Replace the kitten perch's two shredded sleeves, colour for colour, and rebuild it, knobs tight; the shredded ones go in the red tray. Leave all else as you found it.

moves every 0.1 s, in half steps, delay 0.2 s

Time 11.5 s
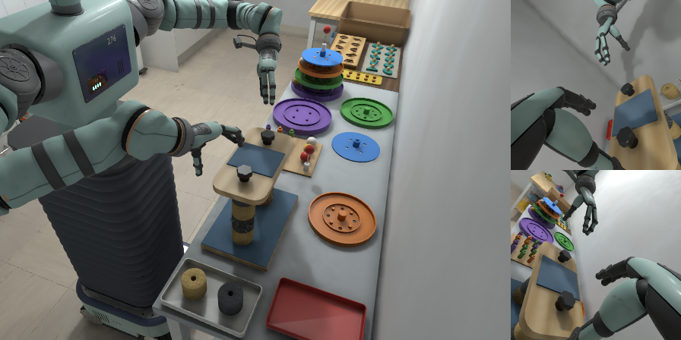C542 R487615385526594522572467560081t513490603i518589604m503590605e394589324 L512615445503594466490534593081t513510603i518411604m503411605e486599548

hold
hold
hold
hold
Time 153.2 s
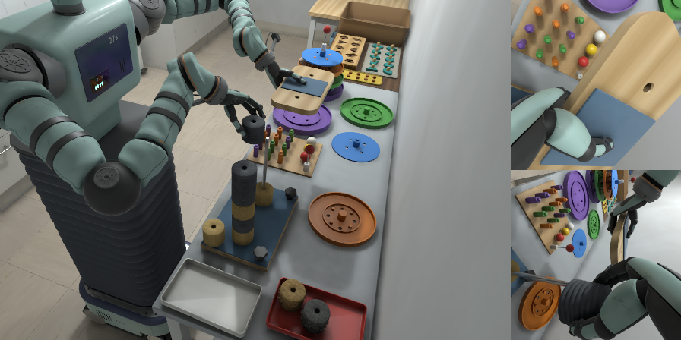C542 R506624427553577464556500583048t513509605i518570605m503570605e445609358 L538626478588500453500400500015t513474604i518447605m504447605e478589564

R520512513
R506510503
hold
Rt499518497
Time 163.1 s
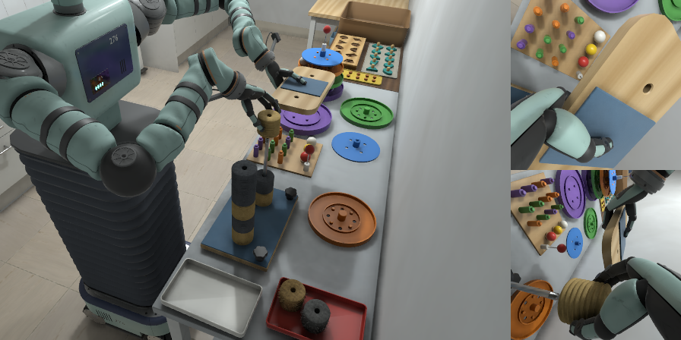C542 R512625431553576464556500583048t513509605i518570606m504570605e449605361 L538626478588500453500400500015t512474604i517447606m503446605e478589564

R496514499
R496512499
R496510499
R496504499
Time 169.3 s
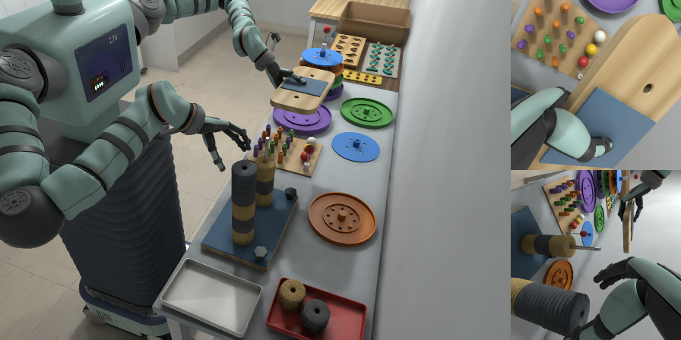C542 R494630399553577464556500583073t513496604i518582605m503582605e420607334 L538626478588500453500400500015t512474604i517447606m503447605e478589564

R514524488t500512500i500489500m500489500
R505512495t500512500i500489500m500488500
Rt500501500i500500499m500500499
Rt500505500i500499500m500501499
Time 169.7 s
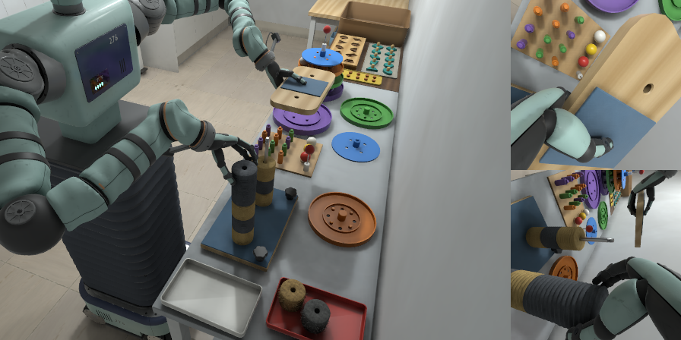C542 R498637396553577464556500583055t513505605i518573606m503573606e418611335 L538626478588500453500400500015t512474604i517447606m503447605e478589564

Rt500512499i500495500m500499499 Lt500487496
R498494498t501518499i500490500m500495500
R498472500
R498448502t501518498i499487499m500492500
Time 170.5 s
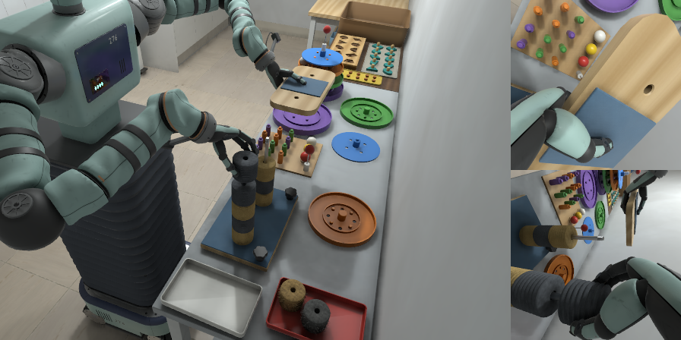C542 R498627397553577464556500583048t513509605i518570605m503570605e423603335 L538626478588500453500400500015t512474604i517447606m503447605e478589564

R537494592
R538496598
R535494594
R530496585
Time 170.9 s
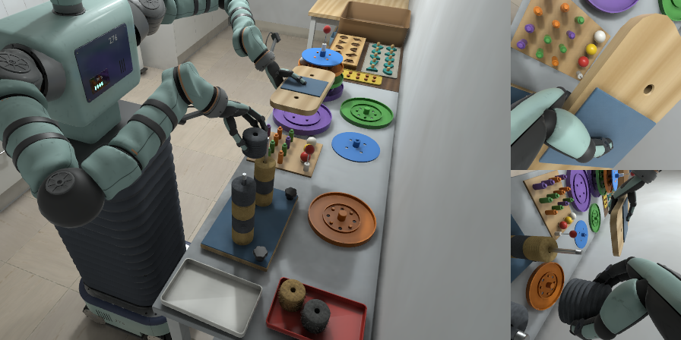C542 R505623411553577464556500583048t513510604i518570605m503570605e436603344 L538626478588500453500400500015t512474604i517447606m503447605e478589564

R518504560
R508512531
R502508512
hold
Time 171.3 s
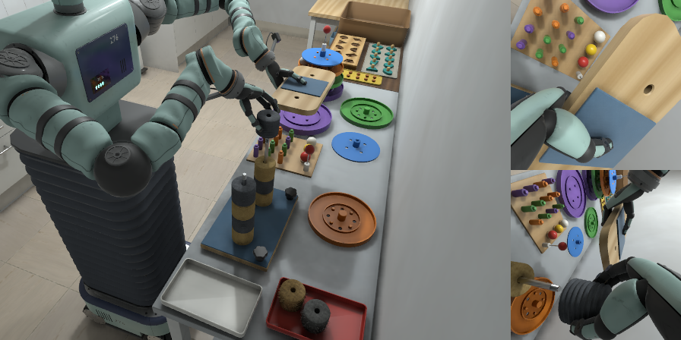C542 R512624429553577464556501583048t513510604i518570605m503570605e448603359 L539626478588500453500400500015t512474604i517447606m503447605e478589564

hold
hold
R496506499
R495518497
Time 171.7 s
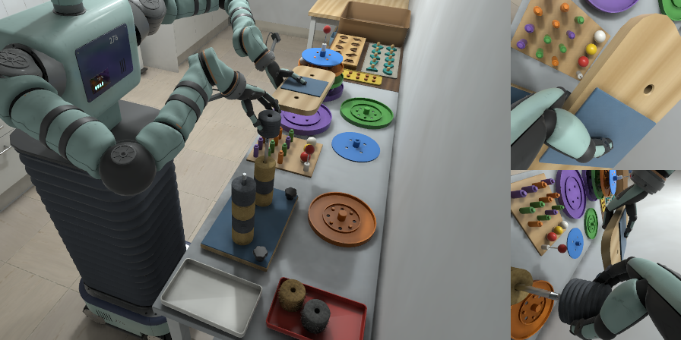C542 R512625431553577464556500583048t513510604i518570605m503570605e449604361 L538626478588500453500400500015t512474604i517447606m503447605e478589564

R495518497
R495514497t500517498
R496512499
R496512499
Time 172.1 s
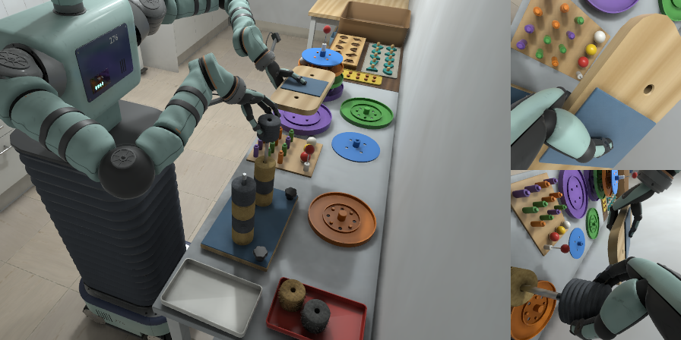C542 R512629431553577464556500583048t513510604i518570605m503570605e448607361 L539626478588500453500400500015t512474604i517447606m503447605e478589564

hold
hold
hold
hold
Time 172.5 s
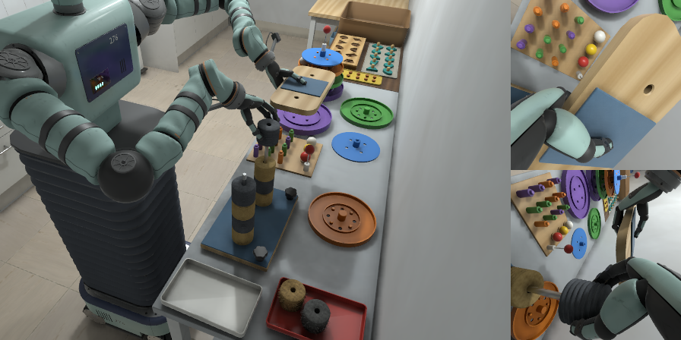C542 R512631431553577464556500583048t513509605i518570605m503570605e447608361 L539626478588500453500400500015t512474604i517447606m503447605e478589564

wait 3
R496522499
R496550499
R496564499
R496568499
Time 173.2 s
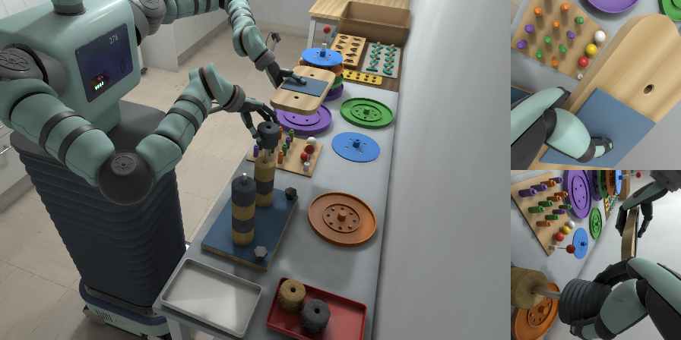C542 R512637431553577464556500583048t513509605i518570605m503570605e446612361 L539626478588500453500400500015t512474604i517447606m503447605e478589564

R496554499
R496534499
R496516499
hold
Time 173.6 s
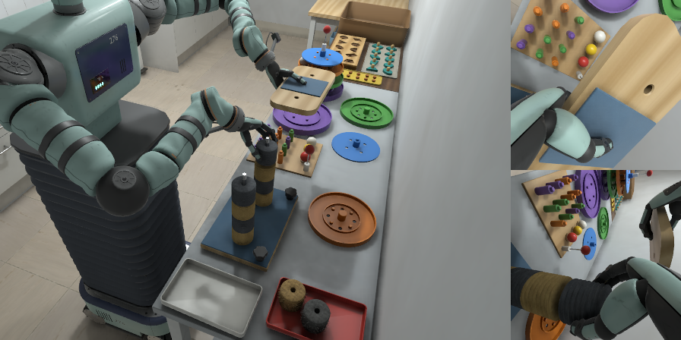C542 R512649431553577464556500583048t513509605i518570605m503570605e444618361 L539626478588500453500400500015t512474604i517447606m503447605e478589564

hold
hold
R496498499500498500500t500509500i500494500m500497500
Rt501500500i500500501m500500501
Rt500499500i500501500m500501500
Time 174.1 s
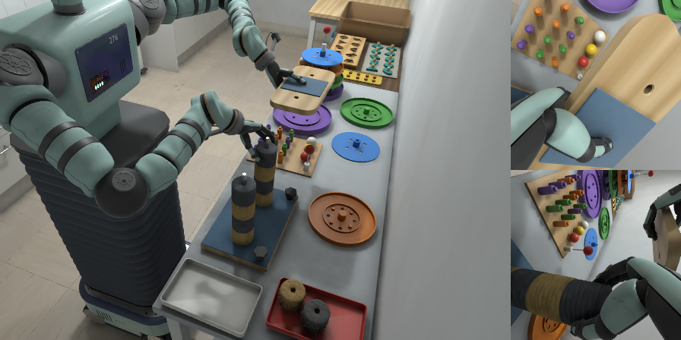C542 R512650431553577464556500583048t512509604i517570605m503570605e443620362 L538626478588500453500400500015t512474604i517447606m503447605e478589564

R498498498500502500500t500499500i500501500m500502500
R498496498t500499500i500502500
R494492501t500498500i500502500m500502500
R485476506t501491500i500509500m500508500
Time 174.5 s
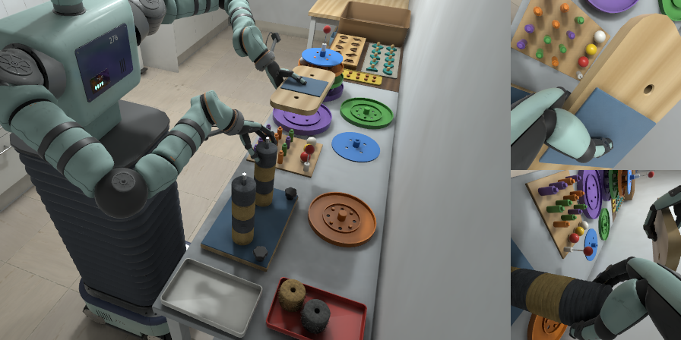C542 R512650431553577464556500583053t512507605i517572606m503572605e443620361 L538626478588500453500400500015t512474604i517447606m503447605e478589564

R473460512t501489500i500509500m501509500
R461450509500500502500t501492500i500506500m501507500
R451450497503498504500t500497500
R445472467505496507500
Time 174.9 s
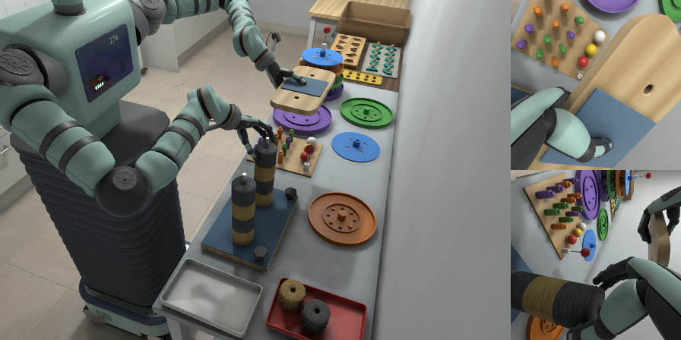C542 R509646432553577464556500583067t512500605i517580606m503579606e444618362 L539626478588500453500400500015t512474604i517447606m503447605e478589564

R441494435506496511500t500501500
R437506420508496515500
R436508416508496515500 L495496493
R436510416508496515500 L485496476
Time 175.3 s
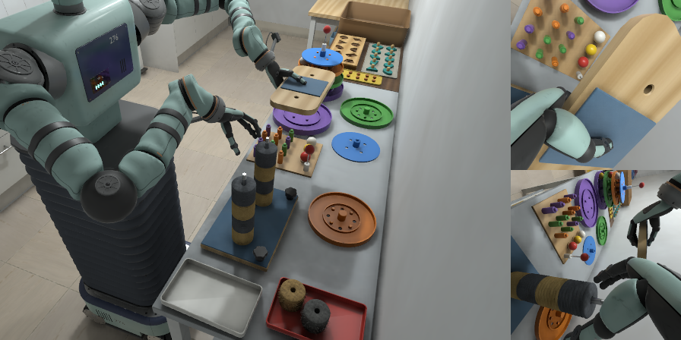C542 R496640424549581468553501585072t513497605i517582606m503582606e434615348 L539626478588500453500400500015t512474604i517447606m503447605e478589564

R436510416508496517500 L474494455
R438510414508496517500 L462494432
R440512413508496515500 L454494413
R451520410508494517500 L448496404
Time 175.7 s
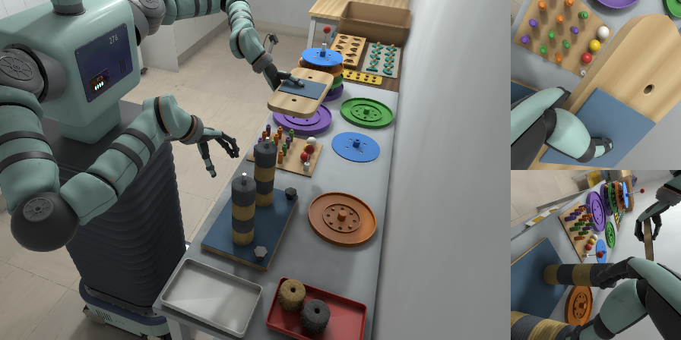C542 R483643406540588475550501586072t513497605i517582606m503582606e414608332 L535626471588500453500400500015t512474604i517447606m503447605e483593557

R469528407511494521500t500502500m500498500 L446496402
R500536411511494523500t500508500i500494500m500492500e458480488 L446496404
R529542419511494523500t500511500i500490500m500489500e498506500 L449494406i500512495m501506498
R553546432511494523500i501491500m500490500 L449496406
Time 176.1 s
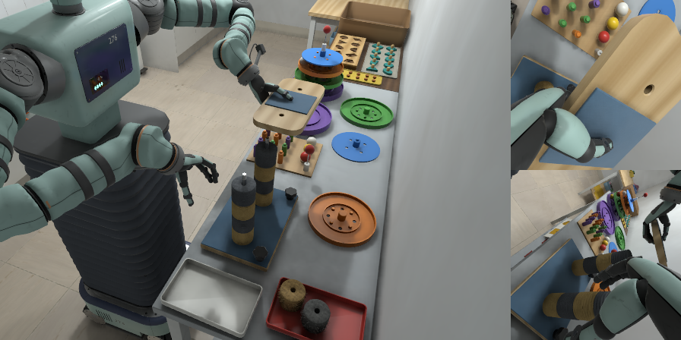C542 R474649386529594484546501589070t513498605i517582606m503581606e397601325 L524626450588500453500400500015t512474604i517447606m503447605e494601536

R567548442511494521500t500503500i501493500m500495500 L449496406500502500500
R572548448509494519500t500502500i500498500m500498500 L447496408
R572548452509494519500t500499500i500502500 L446496415e493518392
R573552470508494517500t500505500i500500499m500498500 L450504430
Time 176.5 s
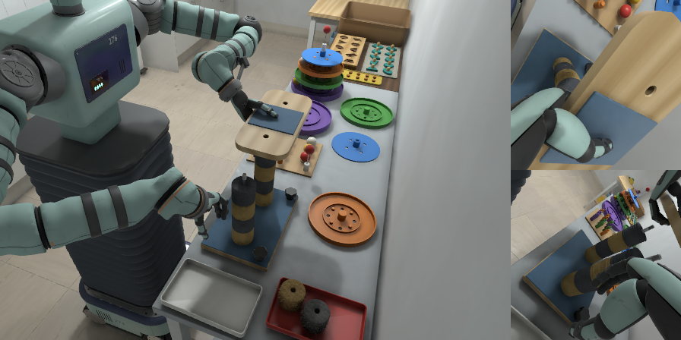C542 R484658373514599492542501591051t513507605i518572606m503571606e404605327 L515626431588500453500400500015t511475604i518448605m504446605e497604517

R574556492506494513500t500501500m500499500 L461512449
R564552526501496508500t500503500i500499500m500498500 L478522473t503487496i499511496
R552544553t500499500i500499500m500500499 L491528493
R535530552498500500500m500501500 L497516505
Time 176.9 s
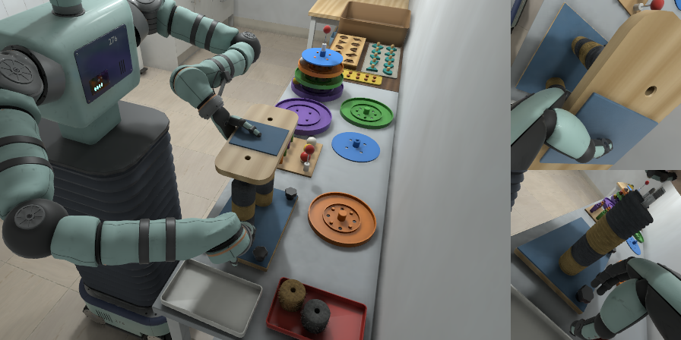C542 R500671366501600501538499593048t513510605i518571605m504569606e422614338 L505627414588500453500400500015t511475604i518448605m504446605e495608497

R521518537m500501500 L497502505
R509508521
hold
hold
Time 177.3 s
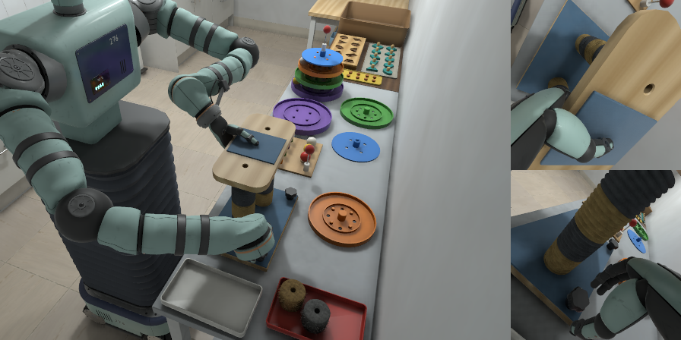C542 R509679375499600501537500593048t513509605i518570605m504570605e433619349 L504632413588500453500400500015t512475604i518448605m504447605e494610496

hold
hold
hold
R499496504 L499496506
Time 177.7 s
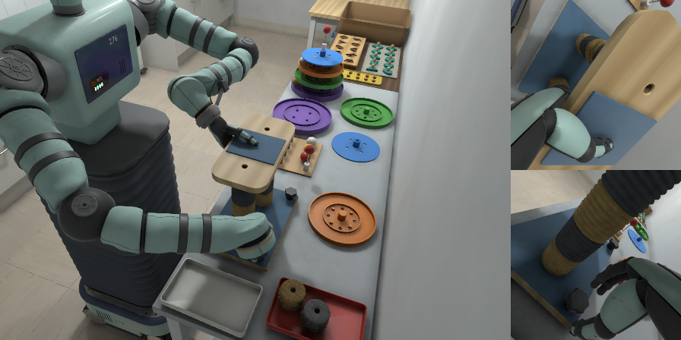C542 R510679376500600500537500593048t513509605i518570605m504570605e433619349 L504632413588500453500400500015t512475604i518448605m504447605e494610496

R499496506 L501496508
hold
R499496504
hold
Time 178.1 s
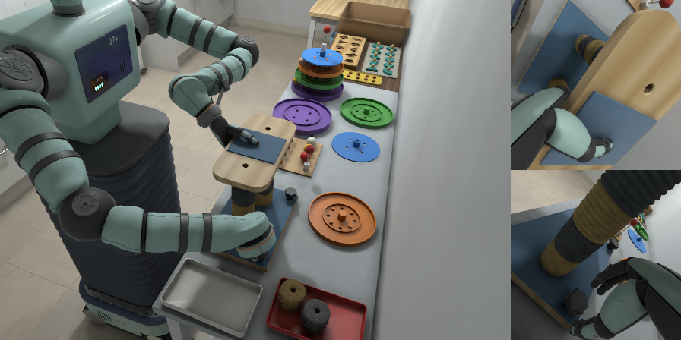C542 R510679376500600500537500593048t513509605i518570605m504570605e433619349 L505632414588500453500400500015t512475604i518448605m504447605e495610497

hold
L496502503500502500500
L496510503500504500500
L498512502
L498512502
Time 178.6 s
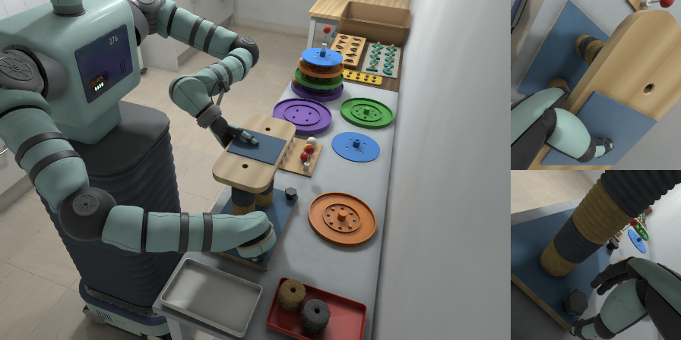C542 R510679376500600500537500593048t513509605i518570605m504570605e433619349 L505633414587500451500400500015t512475604i518448605m504447605e495611498

L498510502
L498508502
L498504502
hold
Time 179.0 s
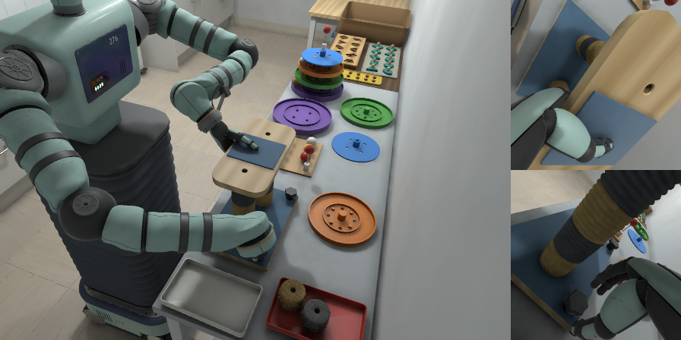C542 R510679376500600500537500593048t513509605i518570605m504570605e433619349 L505636414587500451500400500015t512475604i518448605m504447605e494612498

hold
hold
L498508502
L498520502
L496522503
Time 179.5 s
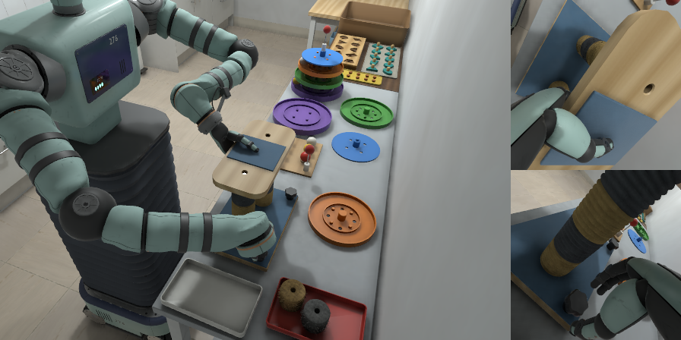C542 R510679376500600500537500593048t513509605i518570605m504570605e433619349 L505637414587500451500400500015t512475604i518448605m504447605e494613498

L496516503
L498508502
hold
hold
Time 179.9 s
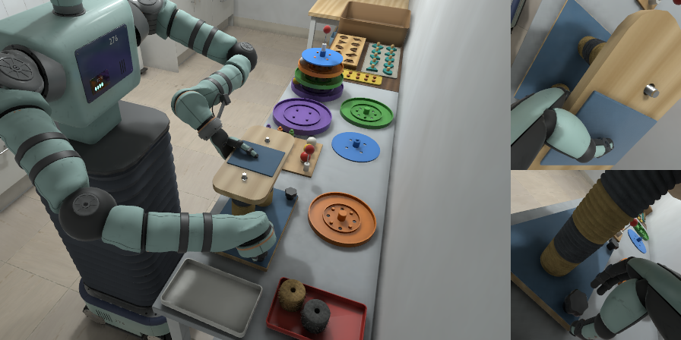C542 R510679376500600500537500593048t513509605i518570605m504570605e433619349 L505642414587500451500400500015t512475604i518448605m504447605e493615498

Lt502490497i500508498m500505498
L498496502500498500500t501496499i500503499m500502499
Lt500501500i500499500m500499500
L498496502500502500500t500501500m500499500
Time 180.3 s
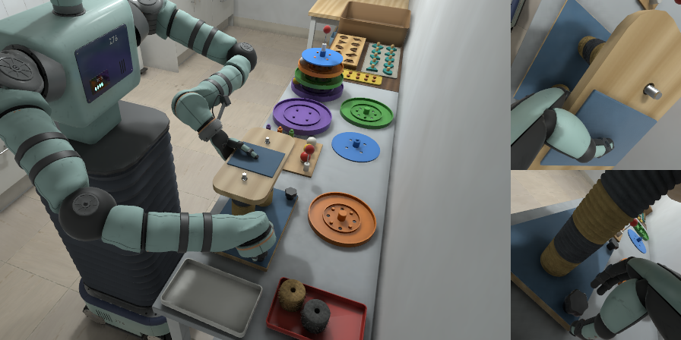C542 R510679376500600500537500593048t513509605i518570605m504570605e433619349 L505642414587500451500400500016t513475604i518447605m504447605e493615498

Lt500502500i500498500m500498500
L495498505t500502500i500498500m500498500
L476498513t500506500i500494500m500493500
L453498525500498500500t500507500i500492500m500492500
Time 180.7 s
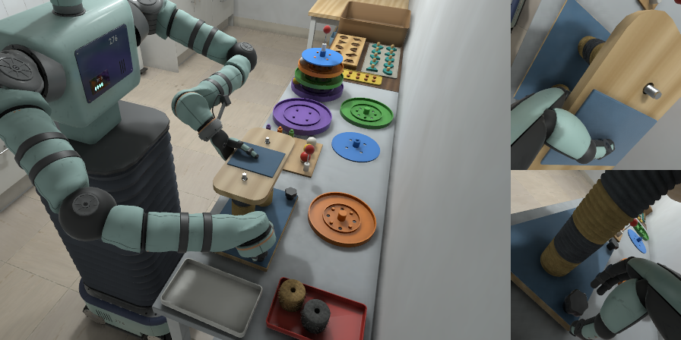C542 R510679376500600500537500593048t513509605i518570605m504570605e433619349 L505642414587500451500400500020t513477604i518445605m504445606e493615498

L431498538t500506500
L418500550498500502500
L433508570498510514500i499499500
L462520588496518527500t500502500i499498500m500498500
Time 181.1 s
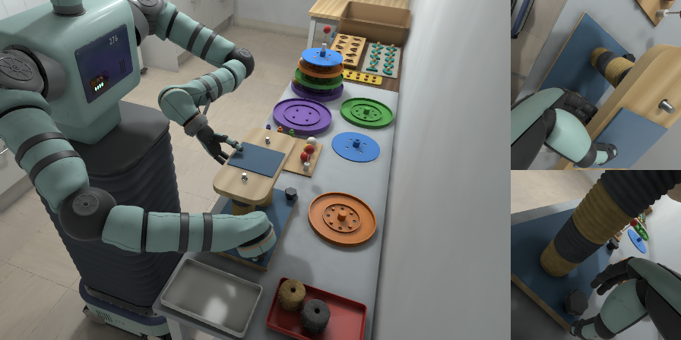C542 R510679376500600500537500593048t513509605i518570605m504570605e433619349 L491643421587501451501400500034t512484604i518437605m504437606e491622500

L501528595495508539500t500507500i500494500m500494500
L531528593496492547500i500494500
L546528585499482551500
L549528580501476550500
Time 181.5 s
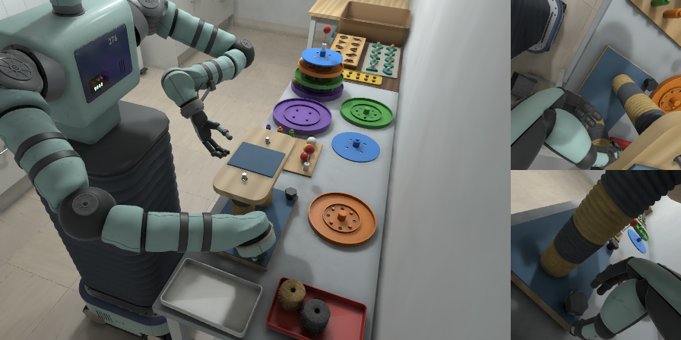C542 R510679376500600500537500593048t513509605i518570605m504570605e433619349 L488648438582518445524403503041t512487604i518434605m504433606e492620518

L553526576501472548500
L552526568499472549500
L552522553496468547500
L554518537498466543500
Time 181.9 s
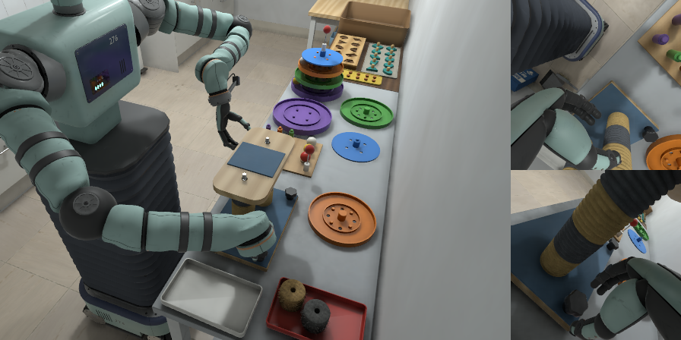C542 R510679376500600500537500593048t513509605i518570605m504570605e433619349 L499656456578549460557418511047t512491604i518431605m504431606e489610542

L553516521498462541500
L550514509496460541500
L548512499495460539500
L550510493497458535500
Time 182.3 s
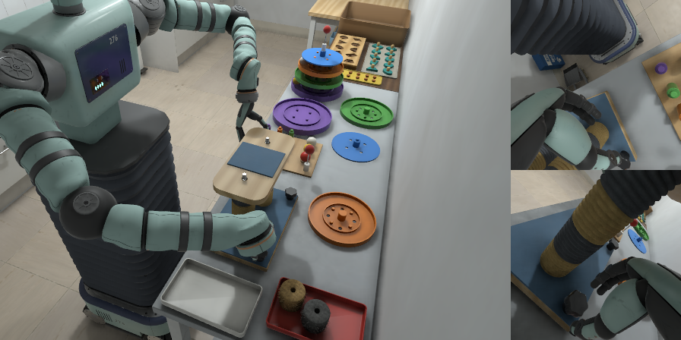C542 R510679377500600500537500593048t513509605i518570605m504570605e433619349 L510661464566572478575442532048t512491604i518431605m504431606e487605548

L549510489497456535500
L547508488496456533500
L548508483496456533500
L548512479494456533500
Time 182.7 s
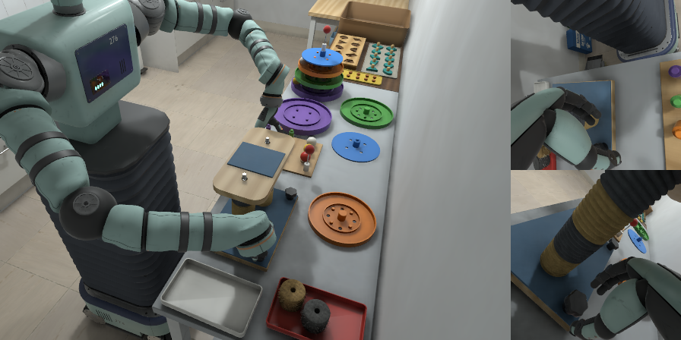C542 R510679376500600500537500593048t513509605i518570605m504570605e433619349 L522665462545589496572467561048t512491604i518431605m504431606e491606541

L545514472494458533500
L540516468496460531500
L531520459496466527500
L521524451495472523500
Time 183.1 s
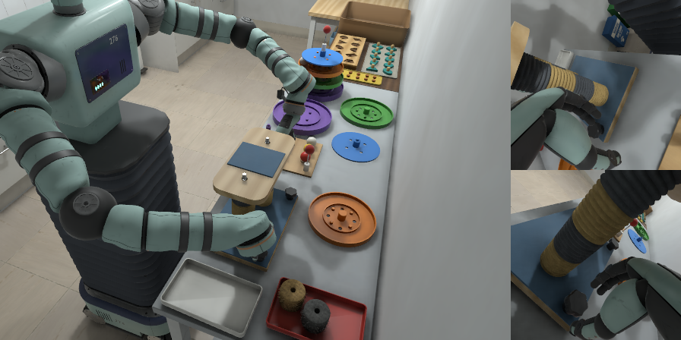C542 R510679376500600500537500593048t513509605i518570605m504570605e433619349 L532669457520598503554486583048t512491604i518431605m504431606e494610529

L509530436497478519500
L500534427496484515500
L495528436495490511500
L494520456497494505500
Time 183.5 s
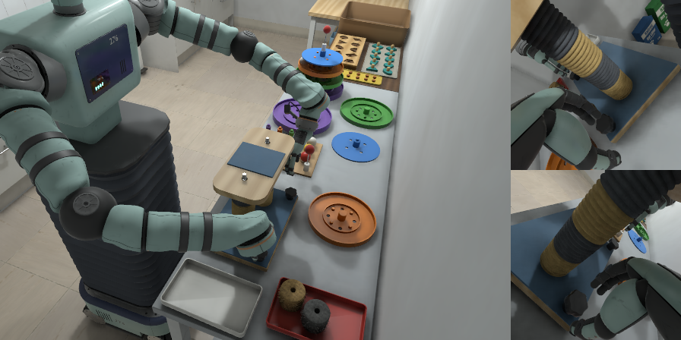C542 R510679376500600500537500593048t513509605i518570605m504570605e433619349 L535675445504600502541497591048t512491604i518431605m504431606e495614516

L495508478
L497500494500500500500
L498496502500500500500
hold
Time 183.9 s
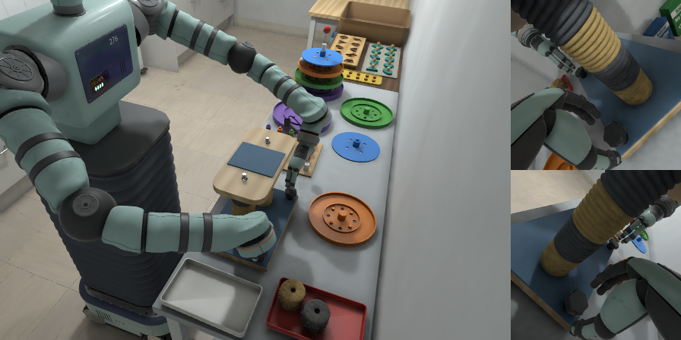C542 R510679376500600500537500593048t513509605i518570605m504570605e433619349 L535679437500600500537500593048t512491604i518431605m504431606e493617504

hold
hold
hold
L496496501
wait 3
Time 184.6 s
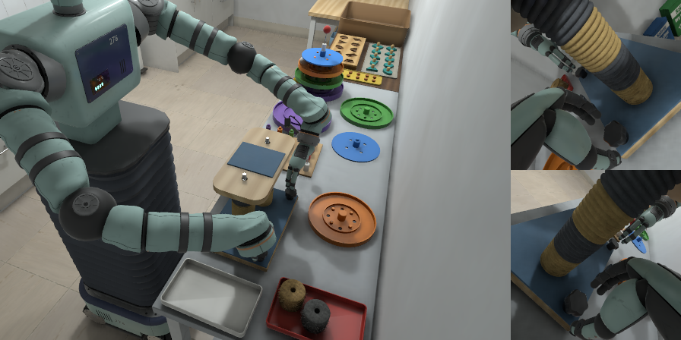C542 R510679376500600500537500593048t513509605i518570605m504570605e433619349 L535679437500600500537500593048t512491604i518431605m504431606e493617504

R499506506500484500500 L497516492500514500500t500496500i500502500m500501499
R500512512500470498500 L494530485500528500500t501490500i500506500m500503500
R499508508500478498500 L490522489500520500500t500496500i500502500m500501500
Lt500501500e485506468
L494496503500502498500i500498500
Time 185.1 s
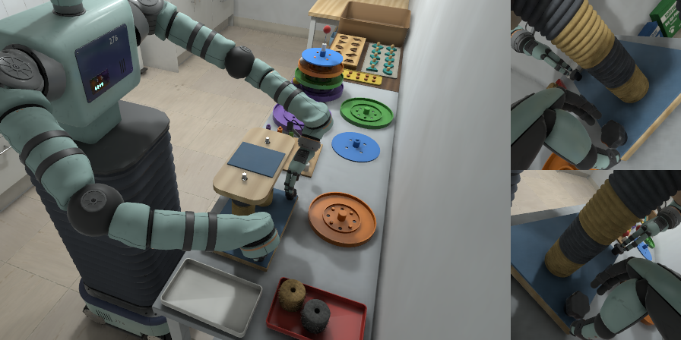C542 R510681378501600501525499597048t513509605i518570605m504570605e436620353 L534684435499600500548501587040t513486604i518434605m504432605e491617491

Le490510487
hold
R498500502500498500500t500502500i500498500m500498500 L496498503t500497500i500503500m500503500e491508481
R499510504500486500500t500509499i500494500m500497499 L496510501t500495500i500505500m500505500e491490461
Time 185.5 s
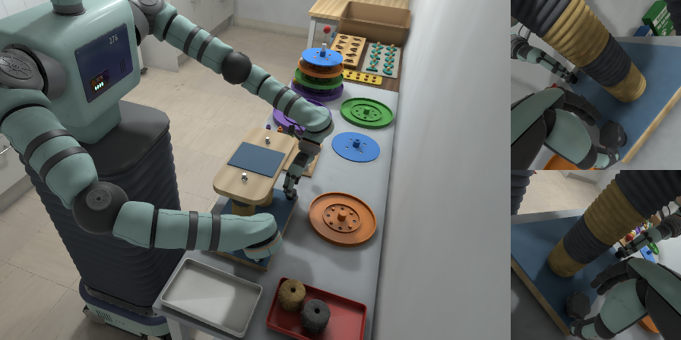C542 R510681378501600500523499597048t513509605i518570605m504570605e436620353 L534684434500600499550501587043t513488604i518433605m504432605e489620490

R499522508498474500500t500501500i500498500m500498500 L488524502502502500500i500505500m500505500e491476453
R499524508498480500500t500505500i500495500m500495500 L490514503t500496500i500505500m500505500e496480468
R497522506500492500500t500504500i500495500 Lt500496500i500505500m500505500
Rt500504500m500495500 Lt500499500i500501500
